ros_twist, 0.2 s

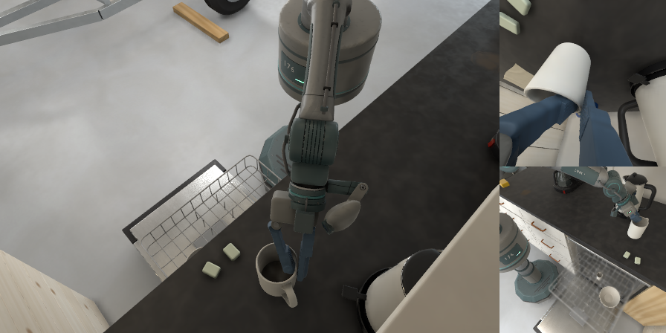R 724 524 1066, 52 40 -75, -61 79 0, 5. Camera 902 640 1738, -34 -44 -83, -73 68 -6

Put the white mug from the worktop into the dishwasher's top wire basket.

twist: {linear: {x: -0.009, y: -0.018, z: 0.032}, angular: {x: 0.00, y: 0.00, z: 0.00}}
gripper: {position: 0.000}
